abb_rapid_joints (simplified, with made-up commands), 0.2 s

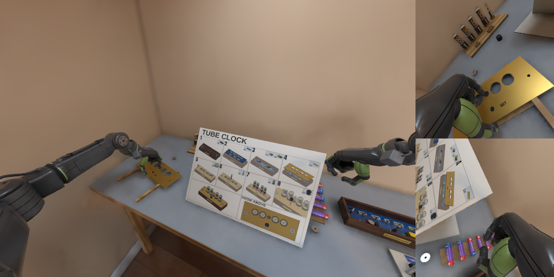R joints 88 64 -74 91 93 -68 -7, 537 -318 975, -1 -1 -100, 84 54 -1, 4, tips 17 33 106, 18 61 108, 7 44 74, -10 40 66, -22 39 59. L joints 71 59 -72 69 94 -55 -24, 587 396 835, -3 2 -100, -88 47 3, 40, tips 15 -9 124, 14 -84 125, 7 -43 74, -10 -40 66, -22 -39 60. Torso joints 343. Base. Camera 111 19 1335, 84 18 -52, 21 -98 0
T_ROB_R: MoveAbsJ [87.8,64.3,-73.7,91.3,93.3,-68.2,-6.5], v10, fine, tool0;
T_ROB_R: g_MoveTo 4.1;
T_ROB_R: Set_thumb [17.4,33.1,106.1];
T_ROB_R: Set_index [18.2,60.9,108.4];
T_ROB_R: Set_middle [6.6,43.6,74.2];
T_ROB_R: Set_ring [-9.8,40.3,65.9];
T_ROB_R: Set_little [-21.7,39.5,59.2];
T_ROB_L: MoveAbsJ [71.2,58.9,-72.3,69.1,93.7,-54.9,-23.7], v10, fine, tool0;
T_ROB_L: g_MoveTo 39.5;
T_ROB_L: Set_thumb [15.4,-8.9,124.2];
T_ROB_L: Set_index [14.5,-83.8,124.7];
T_ROB_L: Set_middle [6.6,-43.1,74.3];
T_ROB_L: Set_ring [-10.1,-40.2,65.9];
T_ROB_L: Set_little [-21.7,-38.7,60.0];
Set_torso [343.2];
Set_base [0.0,0.0,0.0];

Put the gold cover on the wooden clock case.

T_ROB_R: Set_thumb [17.4,33.0,105.7];
T_ROB_R: Set_index [18.2,60.7,108.4];
T_ROB_R: Set_middle [6.6,43.8,73.7];
T_ROB_R: Set_ring [-9.8,39.5,65.3];
T_ROB_R: Set_little [-21.5,39.5,59.1];
T_ROB_L: MoveAbsJ [70.0,58.5,-72.2,68.6,93.8,-53.8,-24.3], v50, fine, tool0;
T_ROB_L: g_MoveTo 39.4;
T_ROB_L: Set_thumb [14.5,-9.3,124.2];
T_ROB_L: Set_index [14.5,-83.9,124.8];
T_ROB_L: Set_middle [6.6,-43.1,73.6];
T_ROB_L: Set_ring [-10.2,-40.2,65.1];
T_ROB_L: Set_little [-21.5,-38.8,60.1];
